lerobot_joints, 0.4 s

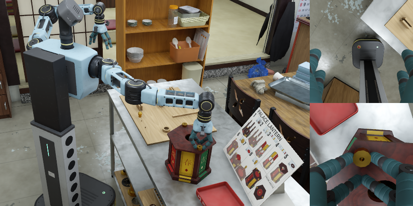R joints 84 125 -86 56 -86 91 1, 22 -771 210, 0 0 -100, -34 94 0, 20, tips 18 -17 130, 19 19 131, -19 6 127, -19 -6 127. L joints 119 31 -96 96 -65 97 -25, 441 93 355, 0 0 -100, 0 -100 0, 112, tips 19 66 131, 19 -66 131, -19 -66 131, -19 66 131. Torso joints 721. Base. Camera -1129 -1136 1126, 76 40 -52, 49 -87 5
{"right_j1.pos": 83.9, "right_j2.pos": 125.0, "right_j3.pos": -86.4, "right_j4.pos": 56.1, "right_j5.pos": -86.3, "right_j6.pos": 90.8, "right_j7.pos": 1.1, "right_grip.pos": 18, "right_thumb_x.pos": 18.3, "right_thumb_y.pos": -17.1, "right_thumb_z.pos": 130.4, "right_index_x.pos": 18.6, "right_index_y.pos": 18.8, "right_index_z.pos": 131.2, "right_middle_x.pos": -18.6, "right_middle_y.pos": 6.3, "right_middle_z.pos": 126.7, "right_ring_x.pos": -18.6, "right_ring_y.pos": -5.7, "right_ring_z.pos": 127.1, "left_j1.pos": 118.9, "left_j2.pos": 31.5, "left_j3.pos": -95.7, "left_j4.pos": 96.0, "left_j5.pos": -64.5, "left_j6.pos": 96.9, "left_j7.pos": -25.1, "left_grip.pos": 100, "left_thumb_x.pos": 18.6, "left_thumb_y.pos": 66.1, "left_thumb_z.pos": 131.0, "left_index_x.pos": 18.6, "left_index_y.pos": -66.1, "left_index_z.pos": 131.1, "left_middle_x.pos": -18.6, "left_middle_y.pos": -66.1, "left_middle_z.pos": 131.0, "left_ring_x.pos": -18.6, "left_ring_y.pos": 66.1, "left_ring_z.pos": 131.0, "t1.pos": 721.4, "forward.pos": 0.0, "left.pos": 0.0, "turn_left.pos": 0.0}

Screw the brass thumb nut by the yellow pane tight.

{"right_j1.pos": 81.2, "right_j2.pos": 118.9, "right_j3.pos": -86.7, "right_j4.pos": 44.0, "right_j5.pos": -83.9, "right_j6.pos": 90.1, "right_j7.pos": 56.8, "right_grip.pos": 4, "right_thumb_x.pos": 18.5, "right_thumb_y.pos": -5.8, "right_thumb_z.pos": 126.5, "right_index_x.pos": 18.6, "right_index_y.pos": -1.3, "right_index_z.pos": 123.4, "right_middle_x.pos": -18.6, "right_middle_y.pos": -1.0, "right_middle_z.pos": 123.3, "right_ring_x.pos": -18.6, "right_ring_y.pos": 1.4, "right_ring_z.pos": 123.8, "left_j1.pos": 118.8, "left_j2.pos": 31.5, "left_j3.pos": -95.8, "left_j4.pos": 96.1, "left_j5.pos": -64.6, "left_j6.pos": 96.8, "left_j7.pos": -25.1, "left_grip.pos": 100, "left_thumb_x.pos": 18.6, "left_thumb_y.pos": 66.1, "left_thumb_z.pos": 131.0, "left_index_x.pos": 18.6, "left_index_y.pos": -66.1, "left_index_z.pos": 131.1, "left_middle_x.pos": -18.6, "left_middle_y.pos": -66.1, "left_middle_z.pos": 131.0, "left_ring_x.pos": -18.6, "left_ring_y.pos": 66.1, "left_ring_z.pos": 131.0, "t1.pos": 722.3, "forward.pos": 0.1, "left.pos": 0.1, "turn_left.pos": 0.0}
